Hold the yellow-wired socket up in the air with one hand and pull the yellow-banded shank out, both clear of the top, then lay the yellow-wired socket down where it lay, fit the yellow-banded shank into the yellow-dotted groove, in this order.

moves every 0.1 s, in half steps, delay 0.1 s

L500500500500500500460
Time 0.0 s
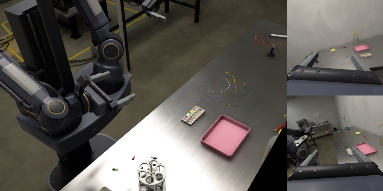C542 R475649426570520569567517428110e377600423 L525648546578510439440536429110e425602543

L516518493502504508460
L539546482503510518460
L561568473505512526500
L572576469507512530460
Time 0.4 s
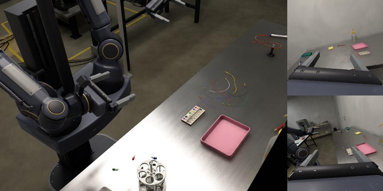C542 R475649426570520569567517428110e377600423 L531655543574517435434531432094e431600546

L576578468511512531460
L576574466513510531460
R513502511506502504500 L578572464513506531460
R537510526513506511500 L580570462515504529472
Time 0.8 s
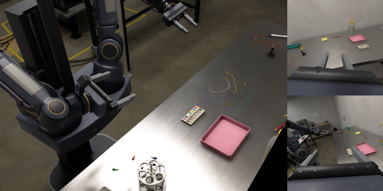C542 R476649427570520569567518428110e377600423 L547670536563537431423520440037e453598550

R558516539521508515500 L582568462515502527500
R568518545523510517500 L582564462517498527500
R574520550525512519500 L584562460517496527500
R576522550525512519500 L582560462519494525500
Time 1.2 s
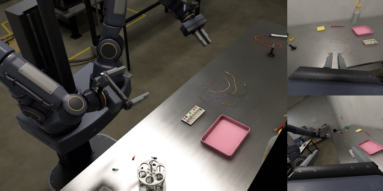C542 R488653435572518568559535428110e384599420 L564685528552556436419510443016e474600550

R578524550527512519500 L582562462519490527500
R580522550527512519500 L580564464521486527500
R578522550525512519500 L570568467521484523500
R578522550525512517500 L557572475519482521500
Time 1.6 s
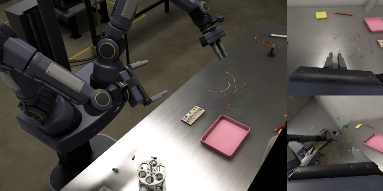C542 R505658445574516565547557432110e399599417 L581699520543573448422502438016e493605545

R570520545523510517500 L539564484513484517500
R560516537519508515500 L520548491509490510500
R539510526512506509500 L504526498
R513504511506504502500 L498508502
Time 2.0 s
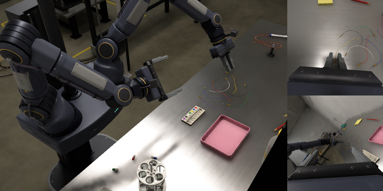C542 R519662454576516563535571439110e414601416 L589711517539582458427500431016e506612536

L496500502500498498500
hold
hold
hold
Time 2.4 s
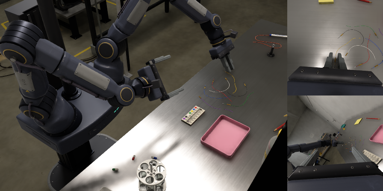C542 R520663455577515562534572440110e416602417 L588712517540582459428500431016e506612536

hold
hold
R496496500 L496496500
R494496500
L496496500
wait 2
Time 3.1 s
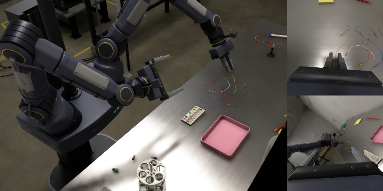C542 R520662455577515562534572440110e415602417 L588711517540582459428500431016e506612536

R498498500 L498498500500500500494
L496500500
L496504500500502500500
L494508500500504500500
L496510500
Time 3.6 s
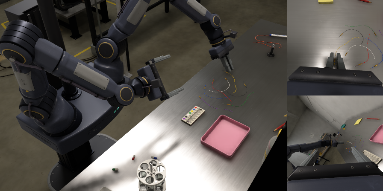C542 R520662455577515562534572440110e415602417 L588712517540582458427500431010e506612536

L496508500500502500500
L496506500
L496504500
L498504500
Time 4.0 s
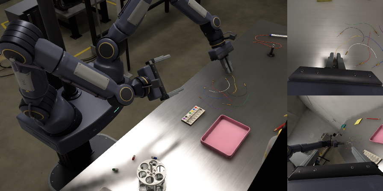C542 R520662455577515562534572440110e415602417 L588714517539582458426500432010e507613536

L498504500
L498502500
L498498500
hold
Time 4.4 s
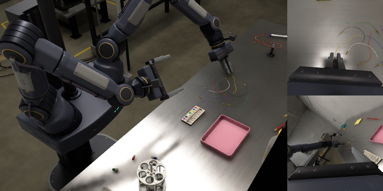C542 R520662455577515562534572440110e415602417 L588715517539582458426500432010e508613537

hold
hold
hold
hold
L498498500500500500490
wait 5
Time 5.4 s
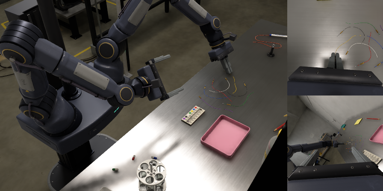C542 R520662455577515562534572440110e415602417 L588715517539582458426500432002e508613537

R513504513508502504500 L496480498498498502500
R533512528515506511460 L496462498494496506500
R546516536521508515460 L498444498487492513500
R550516539521508517460 L496438496483488521500
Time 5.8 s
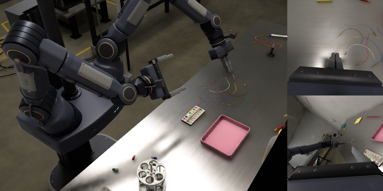C542 R523663458578515561530577443110e419603417 L587711517538582457427497431002e506612536

R552518539523510517460 L492434492479486525500
R552518539523510517460 L491438490479486525500
R554518539523510517460 L489442485477486525500
R554518537523510517460 L487450481479486525500
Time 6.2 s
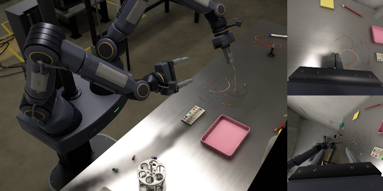C542 R535667466580515559517588455063e431606419 L587699516529581448436476427002e504610536

R552518535523510517461 L485454479477486527500
R552518537523510515500 L485458477477486527500
R552516537523510515500 L483464477477484525500
R550516539523508517500e547526524 L481468473479486525500
